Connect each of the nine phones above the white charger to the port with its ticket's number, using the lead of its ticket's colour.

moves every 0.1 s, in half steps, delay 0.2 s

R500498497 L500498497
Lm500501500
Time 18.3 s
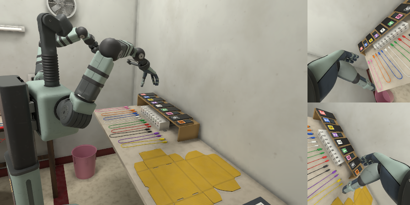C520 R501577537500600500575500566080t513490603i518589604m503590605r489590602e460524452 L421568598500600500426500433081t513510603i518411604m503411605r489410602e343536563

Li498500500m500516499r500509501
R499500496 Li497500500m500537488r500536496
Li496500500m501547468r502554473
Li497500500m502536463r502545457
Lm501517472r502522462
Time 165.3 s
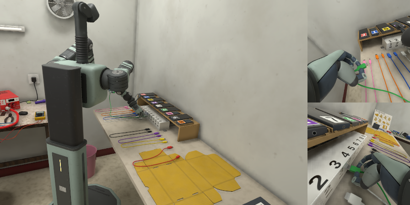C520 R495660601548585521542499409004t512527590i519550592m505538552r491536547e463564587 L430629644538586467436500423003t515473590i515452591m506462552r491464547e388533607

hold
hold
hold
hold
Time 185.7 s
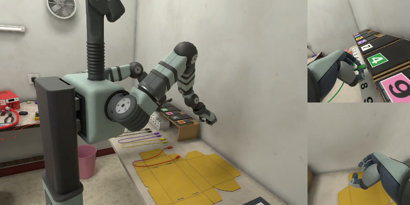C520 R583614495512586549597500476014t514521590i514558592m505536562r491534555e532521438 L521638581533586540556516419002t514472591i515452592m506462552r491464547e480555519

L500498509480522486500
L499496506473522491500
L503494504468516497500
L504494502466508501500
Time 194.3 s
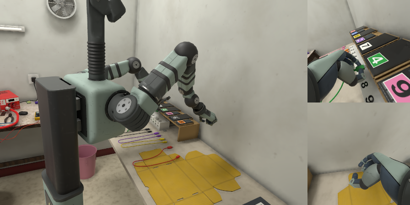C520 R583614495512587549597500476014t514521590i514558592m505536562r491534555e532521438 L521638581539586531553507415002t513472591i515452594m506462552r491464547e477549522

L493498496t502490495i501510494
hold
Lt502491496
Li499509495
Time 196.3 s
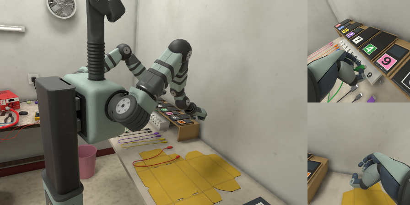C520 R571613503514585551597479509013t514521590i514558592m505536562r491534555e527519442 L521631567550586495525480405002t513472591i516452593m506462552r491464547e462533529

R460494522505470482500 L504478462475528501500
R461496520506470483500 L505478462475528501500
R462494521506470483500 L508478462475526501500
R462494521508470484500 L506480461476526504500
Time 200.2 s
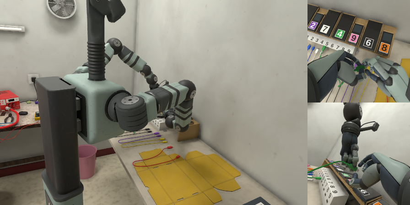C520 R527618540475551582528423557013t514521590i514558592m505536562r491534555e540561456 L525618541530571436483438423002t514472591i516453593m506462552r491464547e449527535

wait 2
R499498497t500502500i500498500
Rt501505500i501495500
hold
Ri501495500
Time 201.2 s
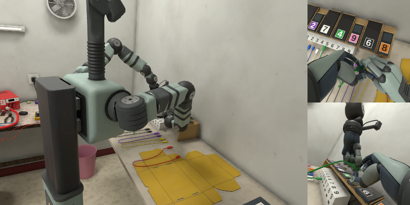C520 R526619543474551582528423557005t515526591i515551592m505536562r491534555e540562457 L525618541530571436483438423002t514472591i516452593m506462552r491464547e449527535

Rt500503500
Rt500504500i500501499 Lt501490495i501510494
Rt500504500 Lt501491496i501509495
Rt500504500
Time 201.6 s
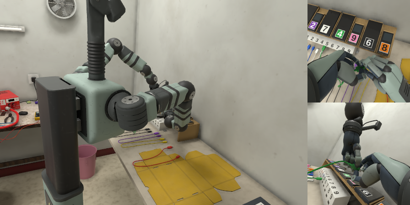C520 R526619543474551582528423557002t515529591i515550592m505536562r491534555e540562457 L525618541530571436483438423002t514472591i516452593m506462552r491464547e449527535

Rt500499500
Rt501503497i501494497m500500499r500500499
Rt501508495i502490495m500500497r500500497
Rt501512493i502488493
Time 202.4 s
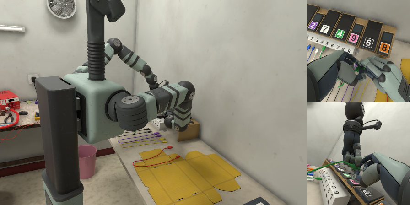C520 R526619543474551582528423557000t515532590i516549591m506537559r491534553e540562457 L525618541530571436483438423002t514472591i515452594m506462552r491464547e449527535

Rr500500498
hold
Rm500500498r500501498
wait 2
Rm500501499r500501498 Lt501496498i501505498
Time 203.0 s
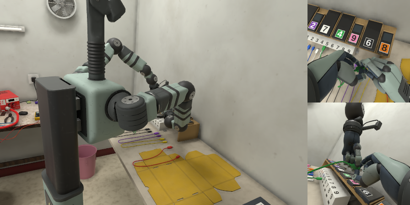C520 R526619543474551582528423557000t514532590i515549591m506537554r491534549e540562457 L525618541530571436483438423002t514472591i515452594m506462552r491464547e449527535

Lt501500500i500501500
Lt500501500i500499500
Lt500501500
L499498497t500501500i500499500
Li500498500
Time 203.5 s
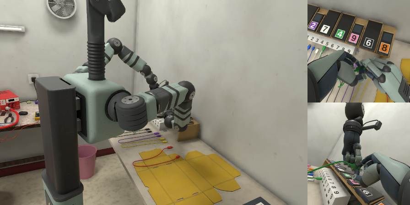C520 R526619543474551582528423557000t514532590i515549591m506538553r491536547e540562457 L525618541530571436483438423004t514474592i515452594m506462552r491464547e449527535

Lt500505499i499495499
Lt500505499i499494498m500501505r500501504
Lt500503499m500501507
Lt501499500i500498499m500501507r501501504
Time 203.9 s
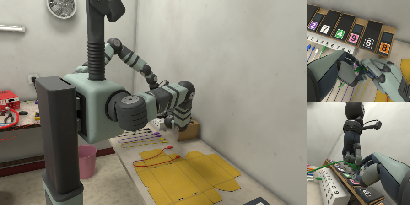C520 R526619543474551582528423557000t514532590i515549591m506538553r491536547e540562457 L525618541530571436483438423006t514475592i515450594m506462552r491464547e449527535

L497498496499504502500m499500505r501501504
L493498496500514504500t501497500m499500503r500501504
L491498496500520504500i500501500m500500502
L491496496500520504500r500500502
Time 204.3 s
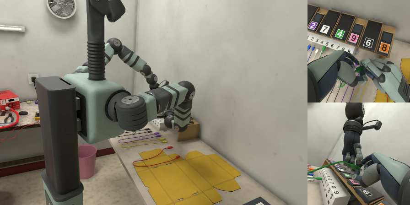C520 R526619543474551582528423557000t514532590i515548591m506538553r491536547e540562457 L525618541529571436483438424010t514477591i514445592m506464560r492466552e449527535

L493496496501516503500
hold
L496498498500502500500
hold
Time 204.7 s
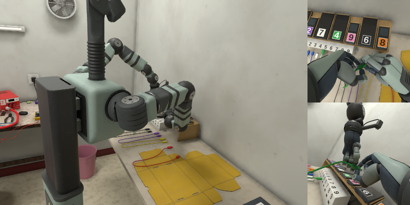C520 R526619543474551582528423557000t514532590i515548591m506538553r491536547e540562457 L523618540517572432474437427008t515475591i514446592m506464562r492466555e450527535

Lt500498500i501504500
Lt500496500i501505500
Li501506500
Li500500499
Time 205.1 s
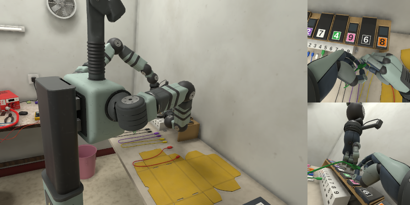C520 R526619543474551582528423557000t514532590i515548591m506538553r491536547e540562457 L523618540516572432473437427007t515475591i515446592m506464562r492466555e450527535

Lt500500499
Lt500498498i501506497r500500499
Lt501494496i502511495m500500498r500500497
Lt501490494i502514493m500500497
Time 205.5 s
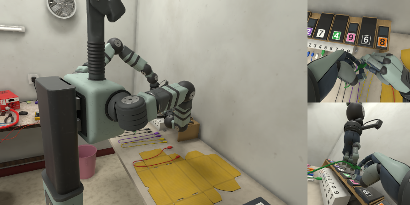C520 R526619542474551582528423557000t514532590i515548591m506538553r491536547e540562457 L523618541517572432473437427003t515472591i515448592m506464562r492466555e450527535

hold
Lt501489495i501513493m500500497r500500498
Lm500500497r500500498
Lr500500498
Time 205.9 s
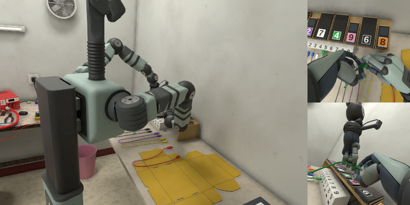C520 R526618542474551582528423557000t514533589i515548591m506538553r491536547e540562457 L522618541517572432474437427001t515471589i519451592m506464559r492466553e450527535

Lm500500497r500500498
Rt502508496i502491495
Rt501503499i501496499 Lm500500498r500500498
Rt500499500i499500500
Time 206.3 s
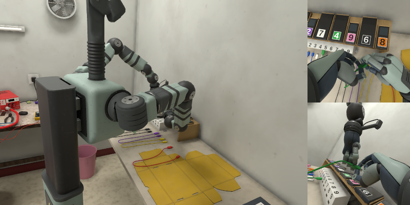C520 R526619542474551582528423557000t515532589i515548591m506538553r491536547e540562457 L523618541517572432474437427001t515471590i515451592m506464556r492466550e450527535

Ri499501500 Lm500499498r500499498
Rt500499500
Ri500501500
Rt500498500i500503500
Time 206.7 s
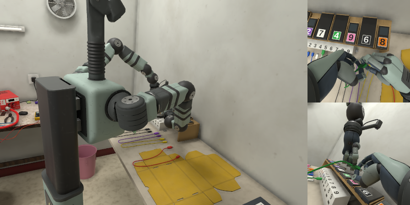C520 R526619542474551582528423557000t515531590i515549591m506538553r491536547e540562457 L523618541517572432474437427002t515471590i515451592m506463554r492466548e450527535

Rt499493501i499507500m500499502r500499502 Lr500499499
Rt499490501i499509500m500500505r500499504
Rt499492500i499506500m500499506r500498506
Rt500496500i500502500m500499506r500499505
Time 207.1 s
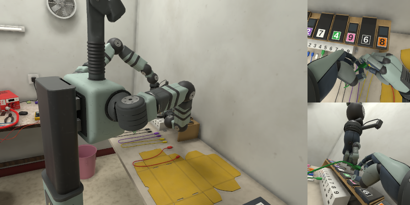C520 R526619543474551582528423557004t515528590i515552591m506537553r491535547e540562457 L523618540517572432473437427002t515472590i515451592m506463553r492465547e450527535

Rm500500502r500500504
Rm500500503r500500503
Rm500500503
Rm499500503
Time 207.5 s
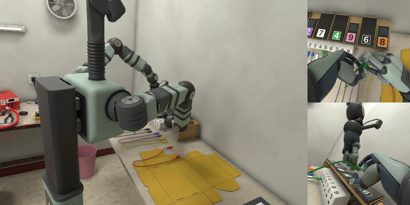C520 R526619542474551582528423557013t514521590i514558591m506536560r491534553e540562457 L523618541517572432474437427002t515472590i515451592m506463553r492464546e450527535

R507496490m499501504
R516494481
R527490469m500500501e525498472
R533484456m500500499e543496450
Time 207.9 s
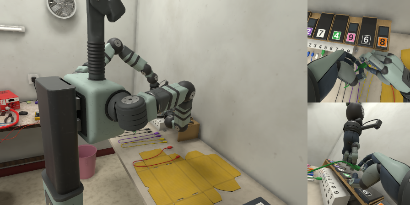C520 R527619542474551582528423557013t514521590i515558591m505536563r491534555e540562456 L523618541517572432473437427002t515472590i515451592m506463553r492464546e449527535

R538478447e547494438
R537476445e546492431
R531478451e540494433
R527480460e528492445
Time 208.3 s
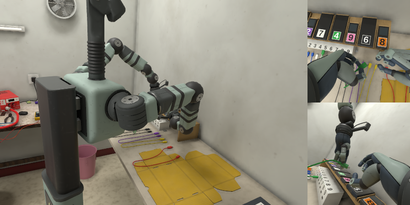C520 R534616534475551582528423557013t514521590i515558591m505537563r491534555e548560447 L523618540517572432473437427002t515472590i516451592m506463553r492464546e450527535

R521486468e516496463 L498500499
R514490476
R506492487502500501500
R500498496
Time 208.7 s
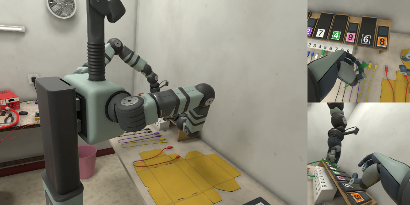C520 R540612524475551582528423557013t514521590i515558591m505537563r491534555e554558435 L523618540516572432474437427002t515472590i516451592m506463553r492464546e449527535

hold
hold
hold
Li503513491
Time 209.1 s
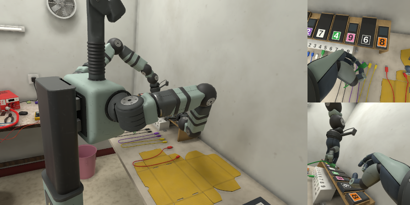C520 R542611523474551582528422557013t514521590i515558591m505537563r491534555e555558433 L523618540517572432474437427002t515472590i516451592m506463553r492464546e450527535

L494500504504496500500t503483490i504518486r500500501
L487504513513488497500t504477484i506523480
L478506521520480496500t504476484
L476506526524476496500t503475482i506524479
L476508526526476497500
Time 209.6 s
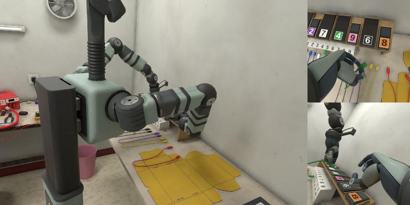C520 R542611523474551582528422557013t514521590i515558591m505537563r491534555e555558433 L522619542520574436476440423002t515472590i515452592m506463553r492464547e449526534

L476510526525476499500t503474481r500500499
L476510526524476501500
L478510527524476501500
L476510526526476502500
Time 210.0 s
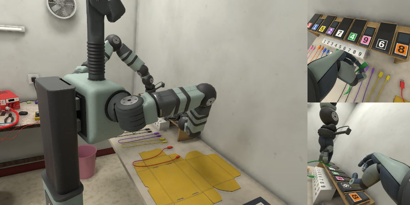C520 R541611523474551582528422557013t514521590i515558591m505537563r491534555e555558433 L518620548530583453488454412002t516472591i516452592m506463553r492464547e448522531

L476510526525476504500
L478508527524476505500
L478510527525476508500
L479510528525476508500
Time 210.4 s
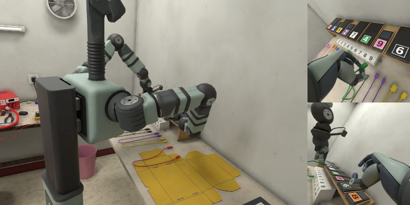C520 R542611523474551582528422557013t514521590i515558591m505537563r491534555e555558433 L513623556536591478508474404002t516472592i516452592m506463553r492464546e453521527

L482512527523476507500
L482514527522476509500
L484514528523476512500
L490518533520478510500
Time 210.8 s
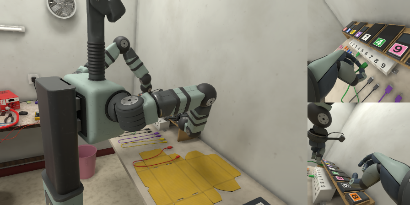C520 R542611523474551582528422557013t514521590i515558591m505537563r491534555e555558433 L508626563532595502527492404002t516472592i516452592m506463553r492464546e462524521

L499528542513486506500
L510536543507494504500
L523536534
R496498498 L529528522t503474479i506523480
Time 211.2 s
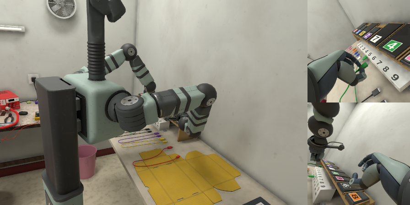C520 R542611523474551582528422557013t514521590i515558591m505537563r491534555e555558433 L506631571524595519541508409002t516472592i516452592m506463553r492464546e471533519

L526518511
L515510505
hold
L497500501
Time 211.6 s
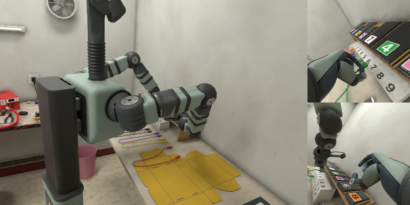C520 R542611523474551582528422557013t514521590i515558591m505537563r491534555e555558433 L512637577523595520542509410002t516472592i515452592m506463553r492464546e475542520

hold
hold
hold
hold
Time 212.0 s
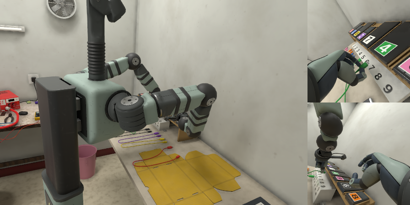C520 R542611523474551582528422557013t514521590i515558591m505537563r491534555e555558433 L513638577523595520542509410002t516472592i515452592m506463553r492464546e476544520

hold
L497498501
hold
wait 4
L502498501
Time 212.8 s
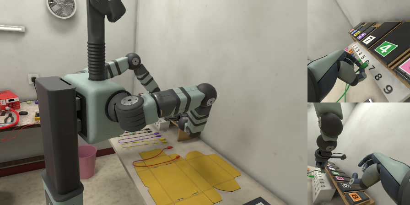C520 R542611523474551582528422557013t514521590i515558591m505537563r491534555e555558433 L513638577523595520542509410002t516472592i515452592m506463553r492464546e476544520

L505498503
L507498504497500501500
L507498504
L507496504497502501500
L508498502
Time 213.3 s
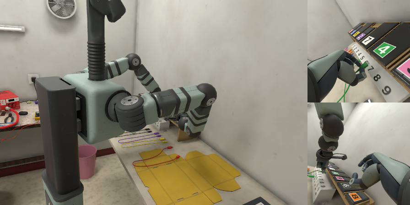C520 R542611523474551582528422557013t514521590i515558591m505537563r491534555e555558433 L514638578523595519542509410002t516472592i515452592m506463553r492464546e476544520

L508498502498502499500t502474478i506524481
L508498502496502500500
L507498504
L507498504
